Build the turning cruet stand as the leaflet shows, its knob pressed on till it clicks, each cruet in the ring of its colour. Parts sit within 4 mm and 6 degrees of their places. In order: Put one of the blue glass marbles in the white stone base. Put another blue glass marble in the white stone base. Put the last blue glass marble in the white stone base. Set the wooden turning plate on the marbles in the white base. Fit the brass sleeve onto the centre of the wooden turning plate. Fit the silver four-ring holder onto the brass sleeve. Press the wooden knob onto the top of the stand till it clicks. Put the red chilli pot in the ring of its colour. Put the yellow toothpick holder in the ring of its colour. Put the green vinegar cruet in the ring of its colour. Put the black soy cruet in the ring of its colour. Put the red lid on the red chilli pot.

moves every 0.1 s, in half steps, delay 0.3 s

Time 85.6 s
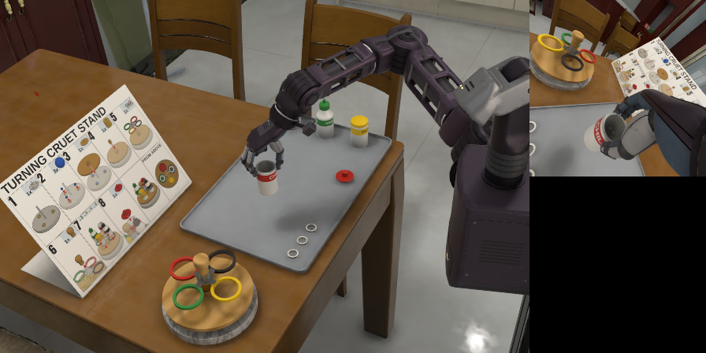C540 R477732530501600500402501479039t513513605i520565605m505564605r492536547l482535543e557688570

R420482414501492503500
R421484410501492503500
R424488407500492500500
R426494408500492500500
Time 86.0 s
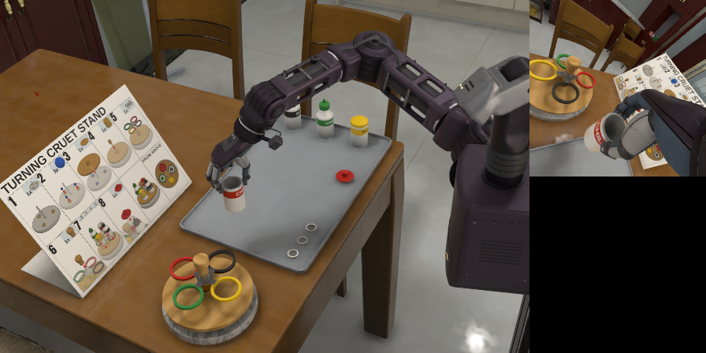C540 R460728513500600500404500473039t513513605i520565605m505564605r492536547l482535543e538684557

R431504405499492502500
R441516412501492503500e448518404
R461528437501494503500e465520430
R478536464e481522460
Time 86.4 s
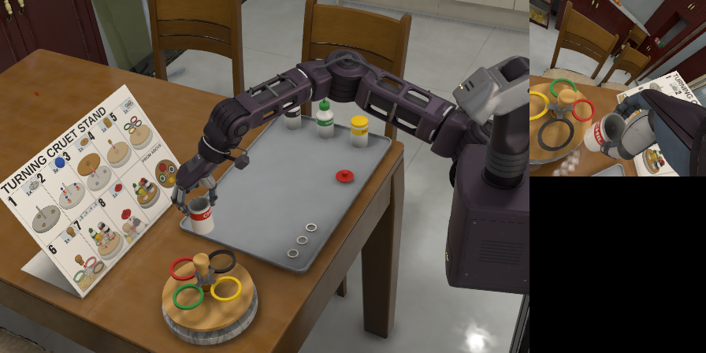C540 R444726495501600500405501468039t513513605i520565605m505564605r492536547l482535543e522684539

R493526487499498502500
hold
R502500501
hold
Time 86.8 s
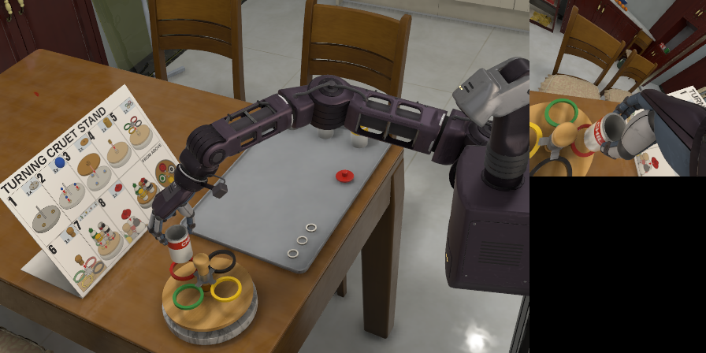C540 R435731482500600500407501464039t513513605i520565605m505564605r492536547l482535543e514688525

hold
hold
hold
R504498499
hold
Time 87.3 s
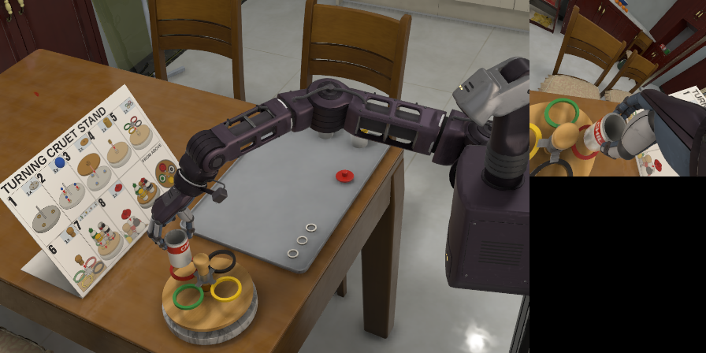C540 R434733481500600500407500463039t513513605i520565605m505564605r492536547l482535543e514689524

hold
hold
R503512497
R504526495
R504530495
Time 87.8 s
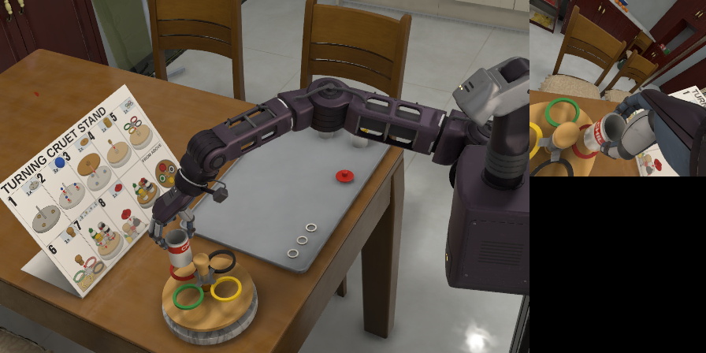C540 R435733482500600500407500463039t513513605i520565605m505564605r492536547l482535543e514689525

R503524497
R503528499
R503534499
R501538496
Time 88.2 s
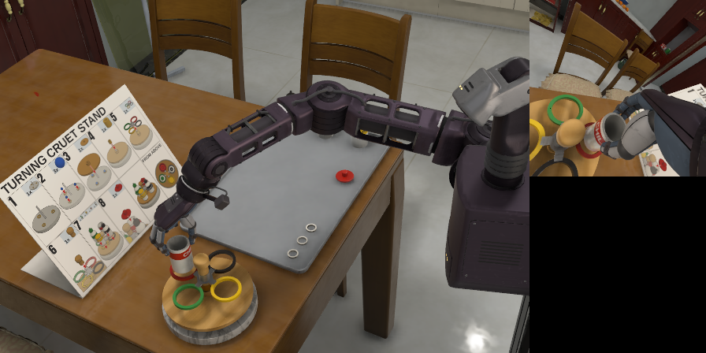C540 R435737481500600500407500463039t513513605i520565605m505564605r492536547l482535543e514691525

R501536496
R501530498
R503520499
R503510499
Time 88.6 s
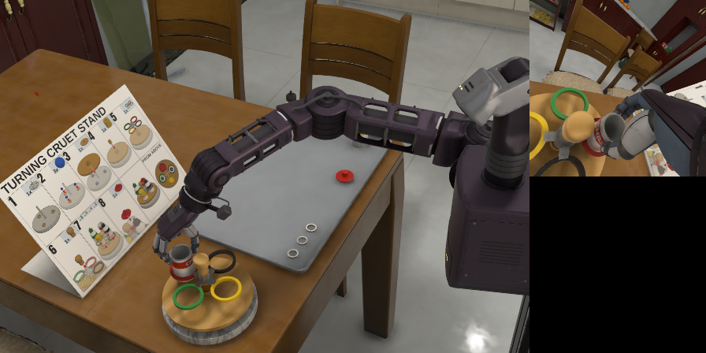C540 R435744481500600500407500463039t513513605i520565605m505564605r492536547l482535543e513695526

hold
hold
Rt500512498i499493499m500495499
Rt500504500i500498500m500498500
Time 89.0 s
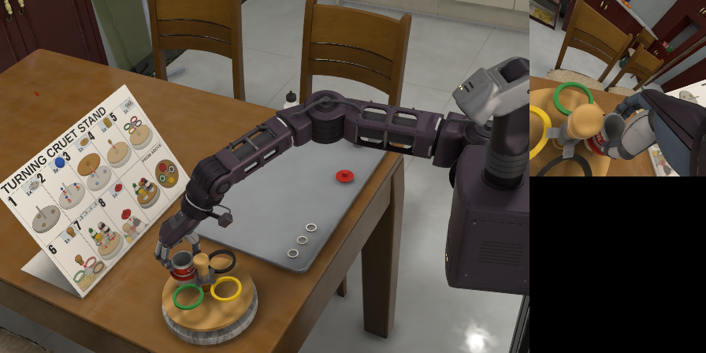C540 R435748481500600500407500463039t513513605i520565605m505564605r492536547l482535543e513697526

Rt500499500i500501500m500501500
Rt500497500i500503500m500503500
Rt500496500i500505500m500505500
Rt500494500i500507500m500507500r500500501l501498502
R503500499t500496500i500505500r500498505l500499502
Rr500499504l500499505
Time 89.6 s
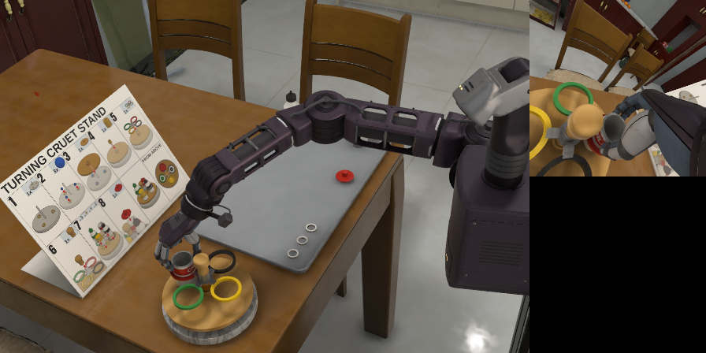C540 R435748481500600500407500463043t512511605i520567606m505566606r492536547l482535543e513697526

R503496499l500499504
R503480499r500500502l500500502e501482498
R506460502t500498500i500502500m500502500l500500501
R523450522502500501500r500500502l500500501
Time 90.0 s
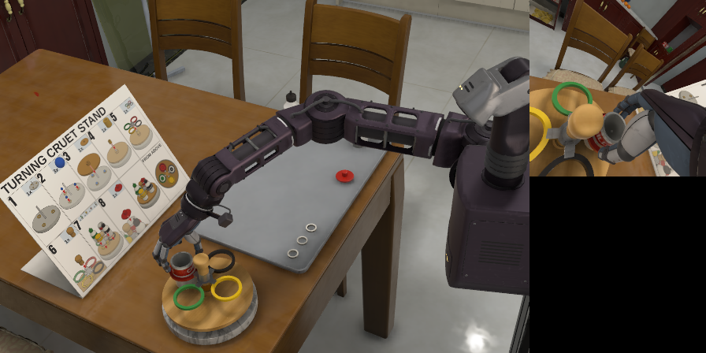C540 R435748481500600500407500463054t512506605i520573606m505573605r492534551l482534546e513697526

R541450544504502501500l501499502
R560460569504502501500r500500502l500500501
R572472579504502501500l500500501
R576484585506502502500e566474590
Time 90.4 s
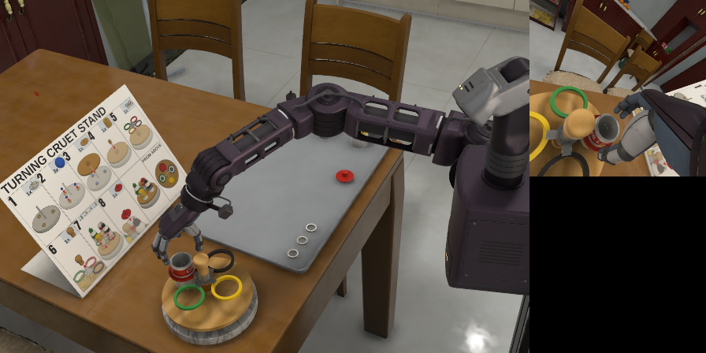C540 R437742483500600500407500463057t512505605i520574606m505574605r492534553l482533548e514693528

R578490585506502500500r500499501
R578494585506502500500
R577496587506502500500
R577498587506502500500
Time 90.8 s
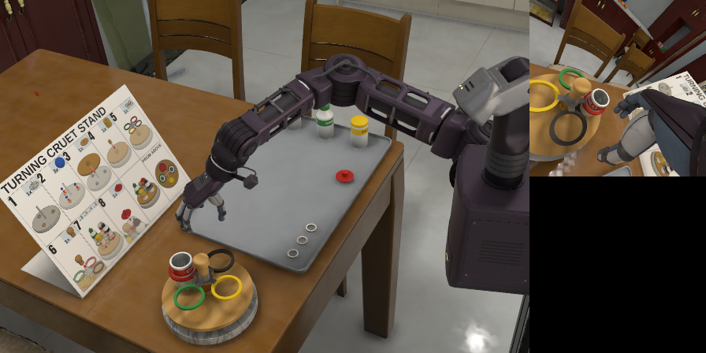C540 R449736498498600503406499465058t512504605i520575606m505575605r492534555l482533550e525687545

R577500587506502500500e588504565
R578502585506502500500e594510561
R578504585506500502500e595516553
R578504585506500502500
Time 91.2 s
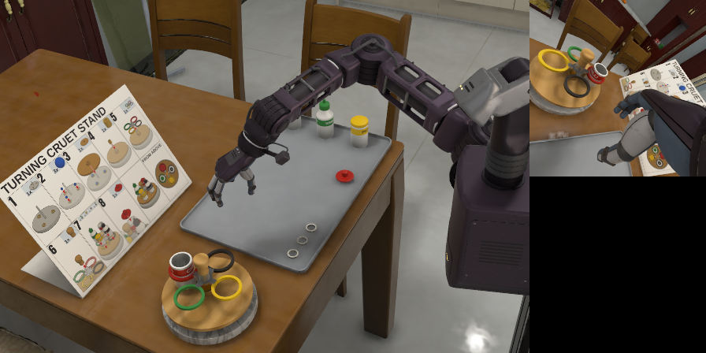C540 R464735516497600507406500466058t512504605i520575606m505575605r492533556l482533550e541686561

R576504587506502500500
R576504587506502500500
R576504587506502500500
R576504585506502502500
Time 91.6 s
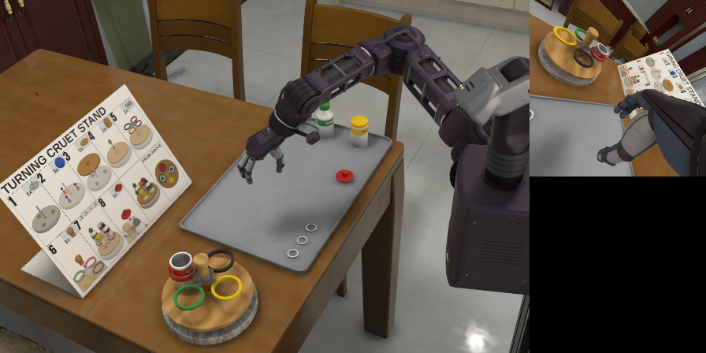C540 R480736533495599511406499467058t512504605i520575606m505575605r492533556l482533550e560689572

R576504585506502502500
R578506585506502500500
R576506587506502500500
R576508587506502500500
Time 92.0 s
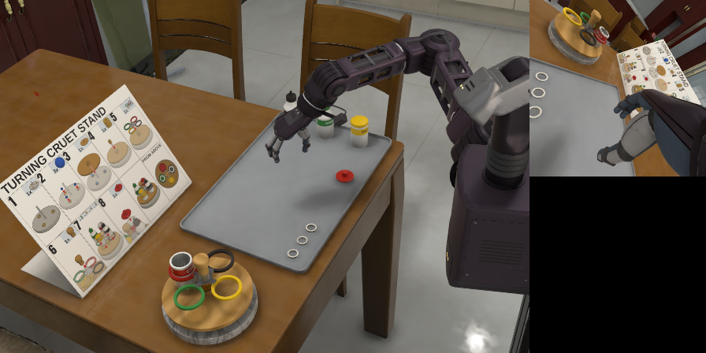C540 R495737551495599515405500468058t512504605i520575606m505575605r492533556l482533550e581697578

R574510586506502502500
R574512584506502502500e571544480
R574514586506502500500e565544479
R574518584506502500500e555540477
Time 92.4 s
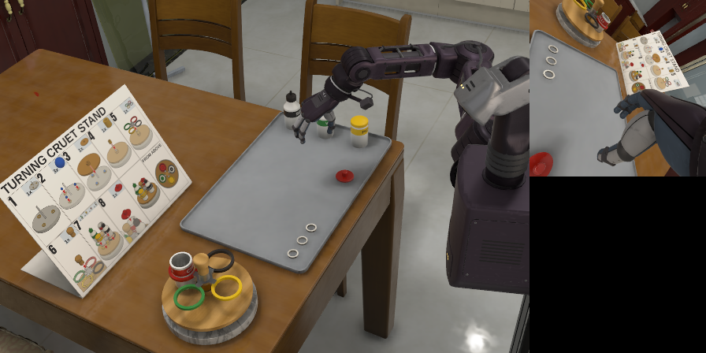C540 R510738569494598519405500469058t512504605i520575606m505575605r492533556l482533550e599705577

R572522583506502500500e551534476
R571530581508502502500e545530476
R563540572506502502500e536524480
R543548549504502499500e524520484
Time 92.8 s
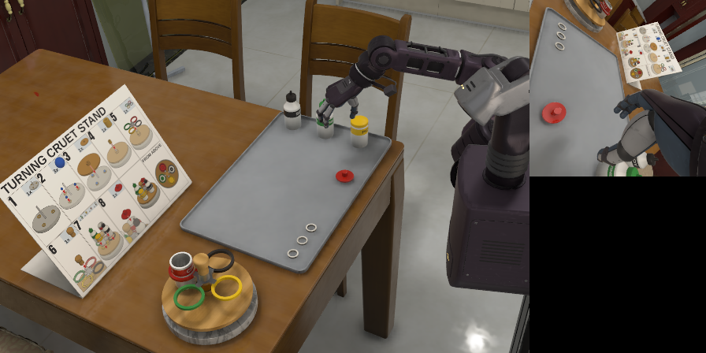C540 R525741586493597522405500470058t512504605i520575606m505575605r492533556l482533550e613714573

R521552526504502499500
R506544508
R500532500
R499518497
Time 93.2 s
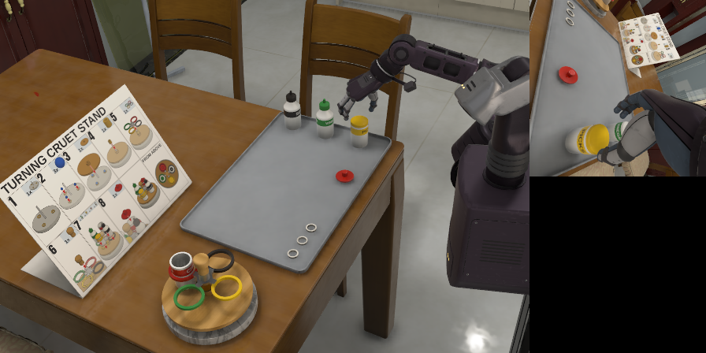C540 R538749601492596525404499472058t512504605i520575606m505575605r492533556l482533550e620719569

hold
hold
hold
hold
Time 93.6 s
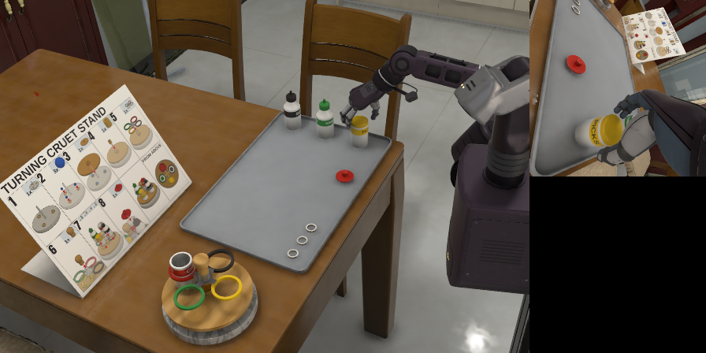C540 R539756602492596527404500472058t512504605i520575606m505575605r492533556l482533550e621720568

hold
R496498499
hold
hold
R499500497
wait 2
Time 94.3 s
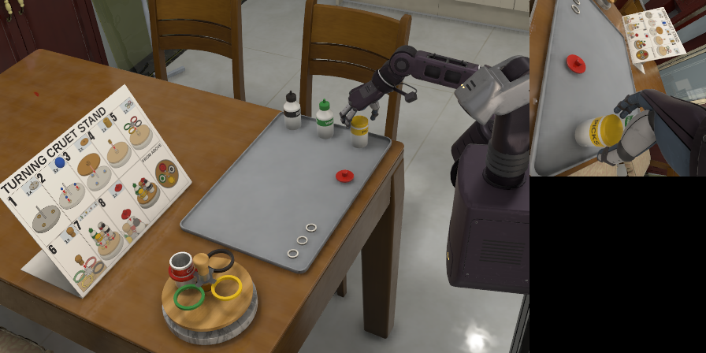C540 R538756602492596527404500472058t512504605i520575606m505575605r492533556l482533550e621720568

R498502499
R496502501t500504500i500496500m500495500
R496502501
Rt500504500i500496500m500495500
Rt500504500i500496500m500495500
Ri500496500m500495500
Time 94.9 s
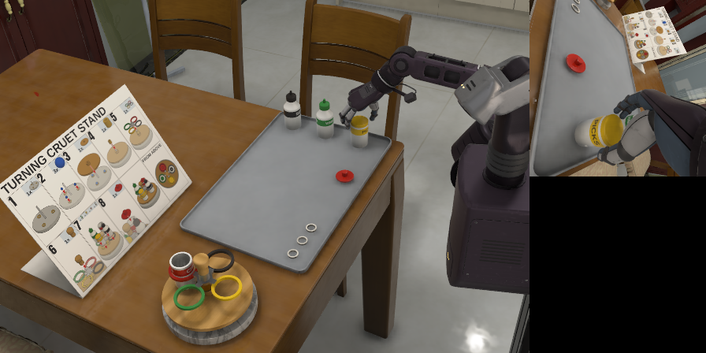C540 R538756602492596527404500472054t512506605i520573606m505572606r492533556l482533550e621720568

Rt500504500i500496500m500495500
Rt500504500i500495500m500495500
Rt500504500i500495500m500494500
Rt500500499i500499500m500499500
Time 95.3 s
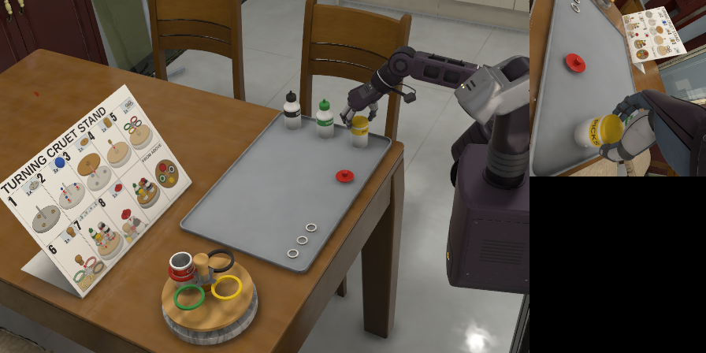C540 R538757602492596527404500472044t512510605i520568606m505566606r492533556l482533550e621720568

Rt500506499i499498499m500498499r500500499
Rt501513498i499495499m500495498r500500498l501500498
Rt501517498i499493499m500493498r500500497
R499496497m500493498
R497482495t501516498i499491499m500491498r500500498l501500498
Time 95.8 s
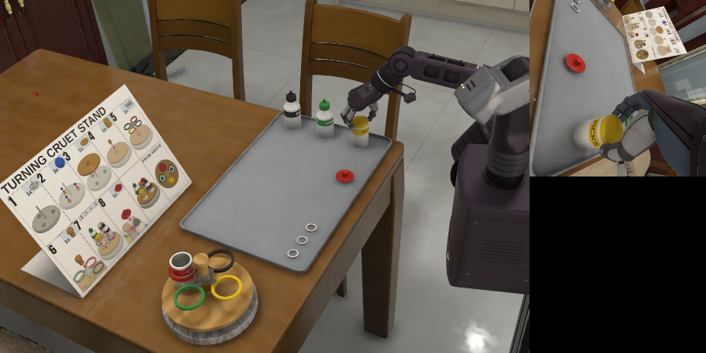C540 R538757602492596527404500472040t512511604i520565605m505563606r492533555l482533550e621720568

R493464489500498500500r500500498
R479448466500494500500r500500498l500500498
R465444439500490500500
R453448416500486500500m500492498r500500498l500500498e479488512
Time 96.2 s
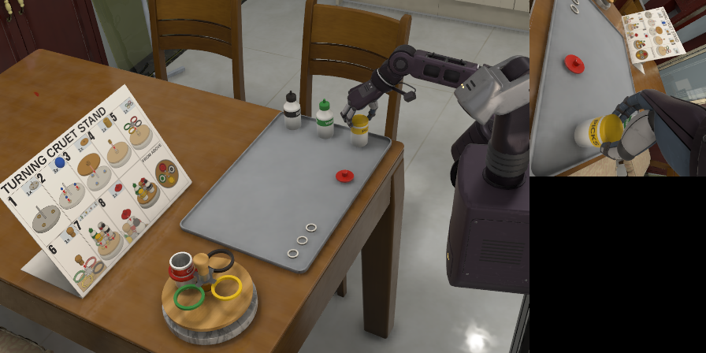C540 R538755602492596527404500472039t513512604i520564605m505563605r492533552l483533547e621720568

R447458408500486500500e470488516
R444466403500486500500e463484518
R443472400500486500500r499501498l500501499
R444474399498486499500
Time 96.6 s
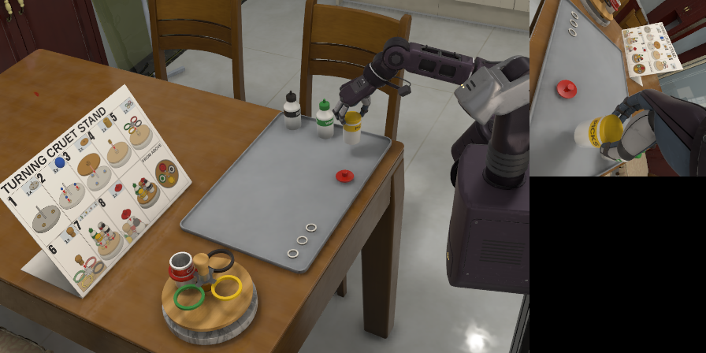C540 R531744590490596526406500465039t513512605i520564605m505563606r492533550l482533545e618717570

R444478397498484499500
R444478397500484500500
R446480397500486500500t500517497r500501499l500501499
R446480397499486502500
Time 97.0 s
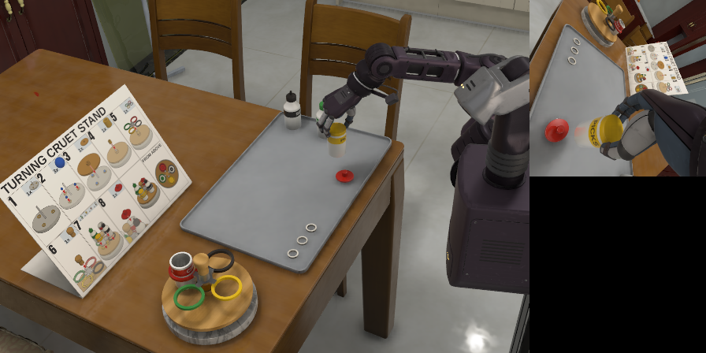C540 R519739570488596525410500457039t513512605i520564605m505563606r492534548l482534544e610712574

R446480397497486501500
R446480397498484499500
R448480398500486500500e409448497
R449480396499486502500e407444488
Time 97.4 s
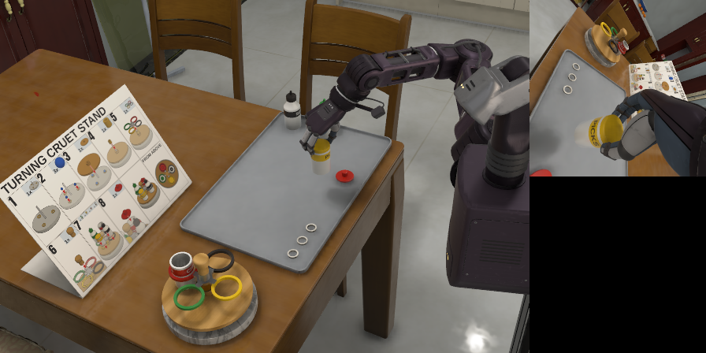C540 R509735550485596524415500448038t512512604i520564605m505563606r492535547l482535543e596703577

R449478396499486502500
R447478395500484500500
R446480397500486500500
R446480397497486501500e406456454
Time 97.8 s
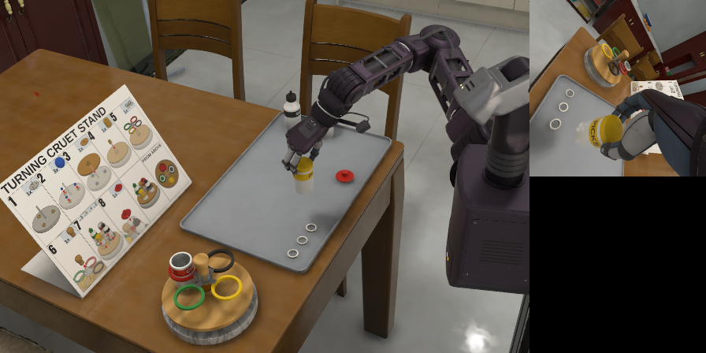C540 R498731530483596522420500440038t512512604i520564605m505563606r492535547l482535543e577693577

R446480397497486501500
R446478397499484502500
R444480399500486500500
R443480400500486500500
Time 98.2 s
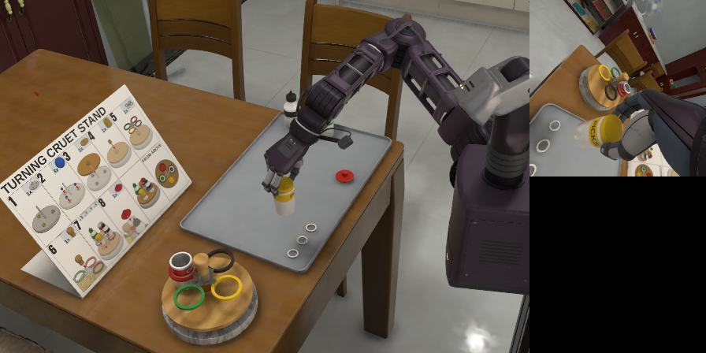C540 R487727509481596520427500432038t512512604i520564606m505563606r492535547l482535543e557683569

R441482400499486502500e423480424
R439488401499484502500e429486419
R438494405499486502500
R438506411499486502500
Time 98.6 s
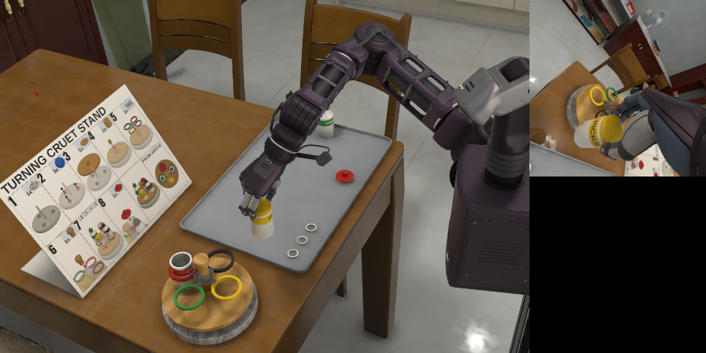C540 R476724489480596518434501425038t512512604i520564606m505563606r492535547l482535543e539677556

R441518421499488502500
R459530445499490502500
R476536469499492502500
R493526489
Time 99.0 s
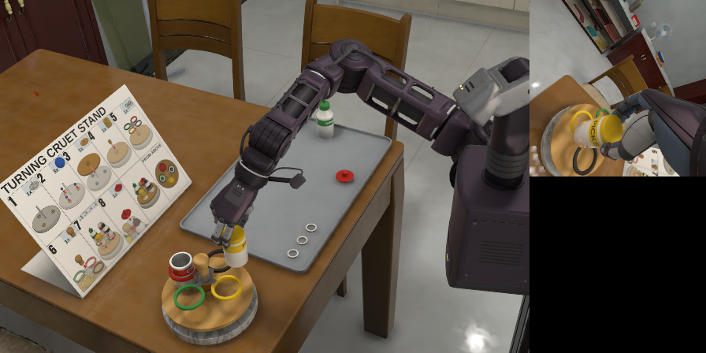C540 R463724471478596516442500419038t512512604i520564606m505563606r492535547l482535543e525677539

R499510497
hold
hold
hold
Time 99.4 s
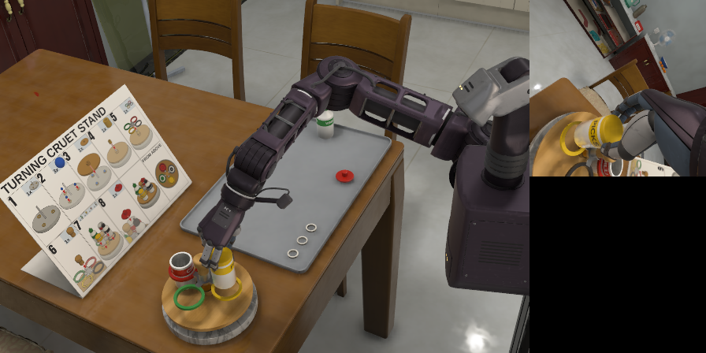C540 R458729465477596514445499416038t512512604i520564606m505563606r492535547l482535543e519682532

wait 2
R504498499
Rt502516497m500492497r500501500
hold
R503498497
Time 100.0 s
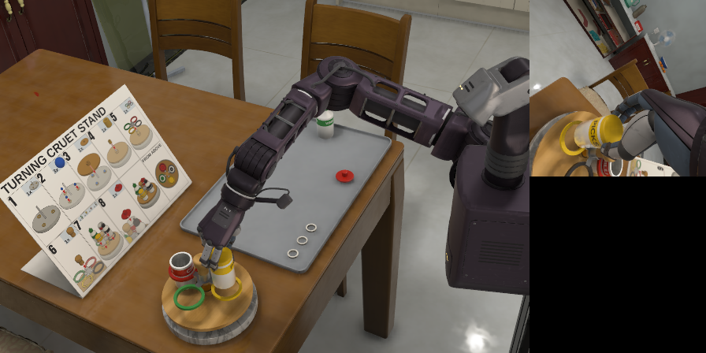C540 R458729465477596514445499416038t512512604i520564606m505563606r492535547l482535543e519682532

hold
hold
R504514501
R504528501e499504502
R504532501e497508501
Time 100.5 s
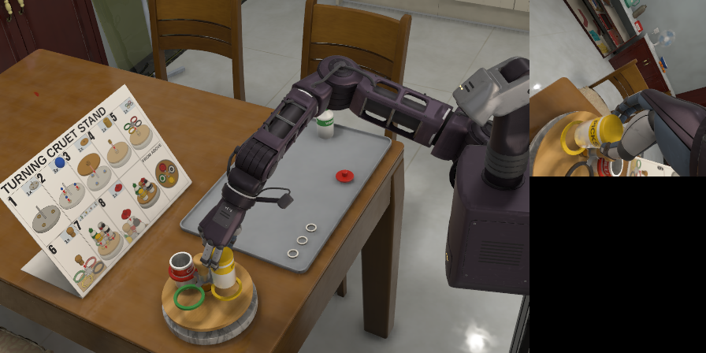C540 R458729465477596514445499416038t513512604i520564605m505562605r492536547l482535543e519682533

R503526499
R503528499
R501534498
R501538498
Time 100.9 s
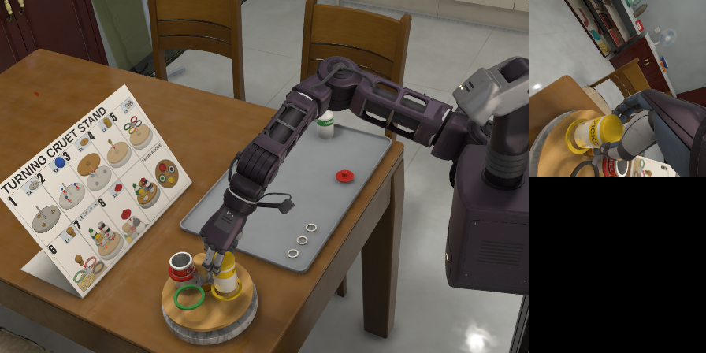C540 R459734466477596514445499416038t513512604i520564605m505562605r492536547l482535543e519683533

R503538499
R503530499
R503522499
hold
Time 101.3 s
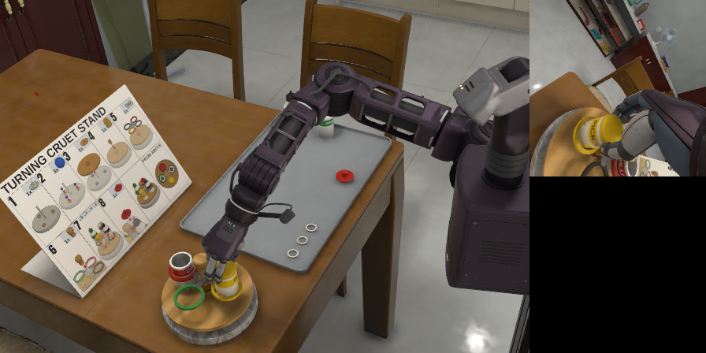C540 R458741466477596514445499416039t513512604i520564605m505562605r492536547l482535543e518687533

Rt500516498i500492499
hold
hold
hold
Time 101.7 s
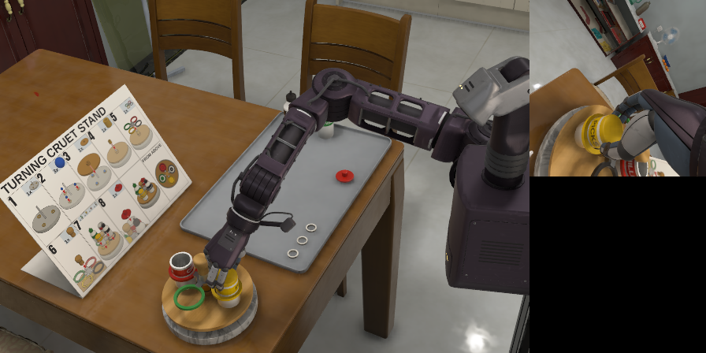C540 R458745466477596514445499416039t513512604i520564605m505562605r492536547l482535543e517689533

hold
Rt501511499i499495499m500495499
Rt500503500i500499500m500499500
Rt500499500i500502500m500502500
Rt500497500i500504500m500504500
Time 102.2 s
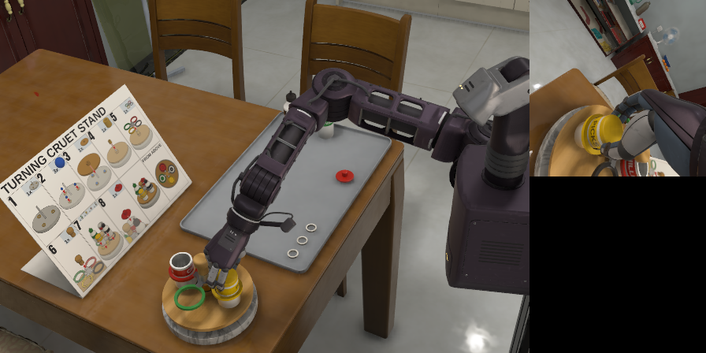C540 R459745466477596514445499416039t512512605i521563606m505562605r492536547l482535543e517689533

Rt500494500i500508500m500507500r500500501l500500501
Rt501493500i500508500m500508500r500500503l501498502
Rt501497500i499505500r500499503l501498503
Rr500498505l500499502
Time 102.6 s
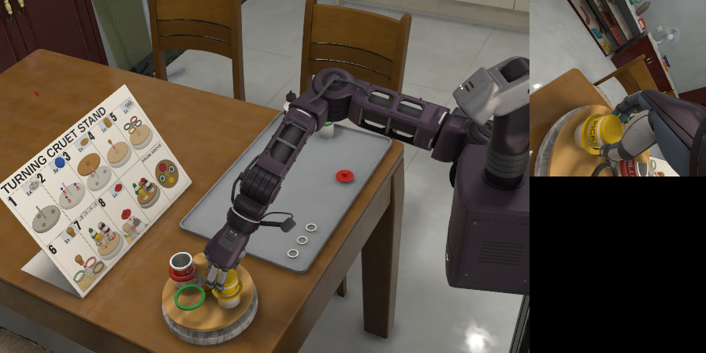C540 R459745466477596514445499416045t512509605i521567606m505566605r492536547l482535543e517689533

R501494498t500501500r500499504l500500502
R503476499t500501500r500499504l500500503
R506456508500502500500t500504500i500497500m500495500r500500503l500500504
R515446534502506501500e525460527
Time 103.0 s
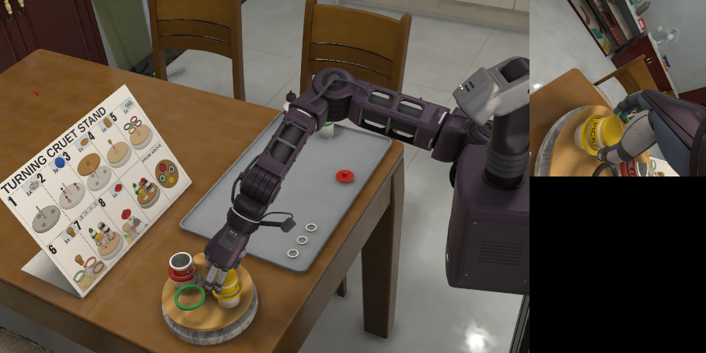C540 R459745466477596514445499416055t513505605i520573606m505573605r492534552l482533546e517689533

R526448563502512501500t500504500i500497500
R536458587500516500500t500502500i500500499
R542470601501518498500t500500499i500499500
R544480608501518498500t500503500i500499500m500498500
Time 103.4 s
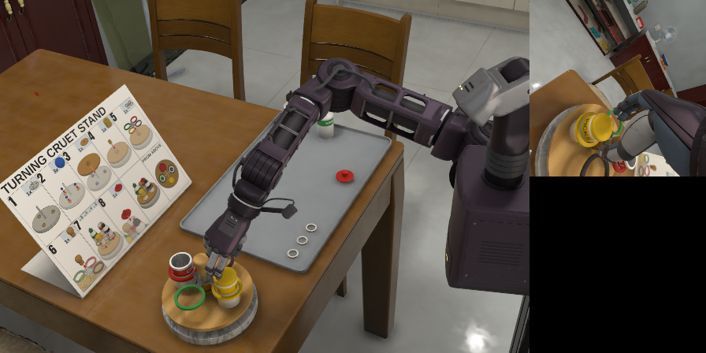C540 R460737470477596516443500418049t513508605i520571606m505569605r492534555l482533550e520685536

R546486609501518498500t500501500m500500499e576496578
R546490609500518500500i500498500m500501500e580500573
R546492609502518501500m500501500
R543494610503520499500
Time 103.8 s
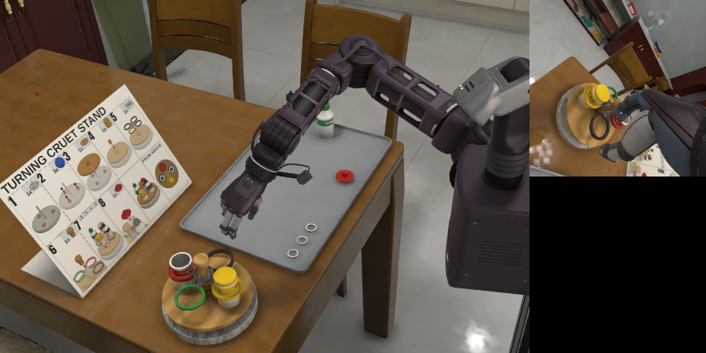C540 R468732491479596518434499425045t513510604i520569605m505567605r492534556l482533550e531681551

R541496609501520498500
R544498608501518498500
R546500609500518500500
R544500608502518501500e588522534
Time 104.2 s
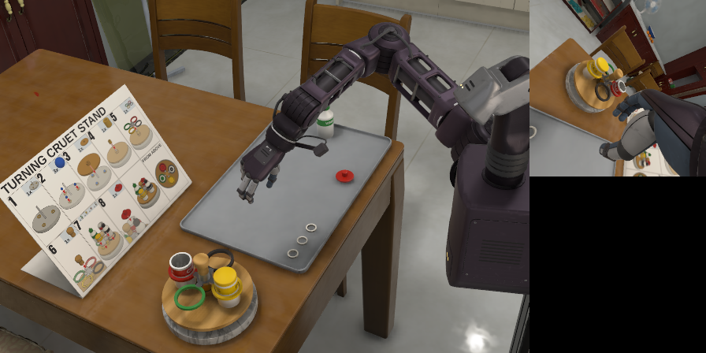C540 R477730513482596521424500435045t513511605i520568605m505568605r492534556l482533550e548683565

R543500610503518499500
R542498607501518498500
R543500610501520498500
R543500610502520501500
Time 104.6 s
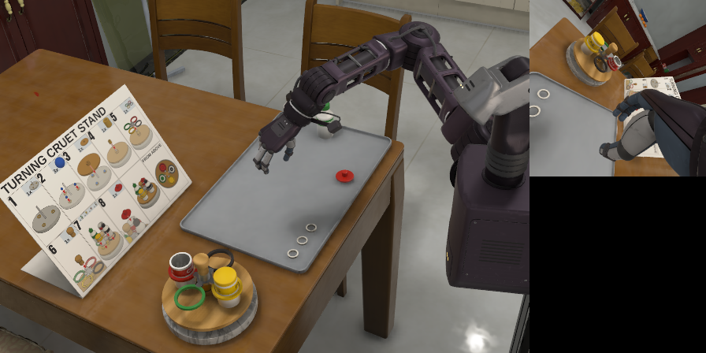C540 R486730536484596523417499444045t513511605i520568605m505568605r492534556l482533550e566688574

R544500608502518501500
R542500607500518500500
R541504609501520498500
R542504607503520499500
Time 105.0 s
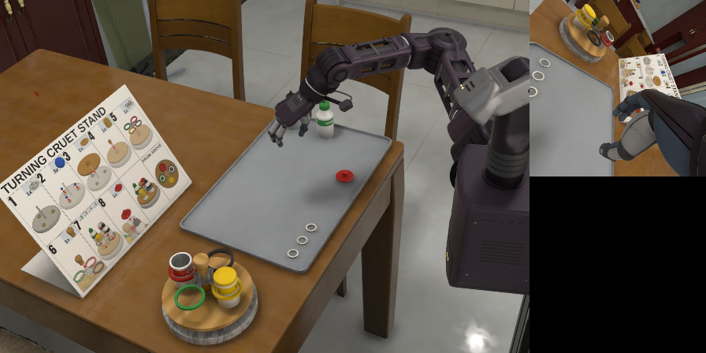C540 R495730558487596524410499456045t513511605i520568605m505568605r492534556l482533550e581695577

R544506608503518499500
R542508607502518501500
R541512609500518500500
R541518609500520500500
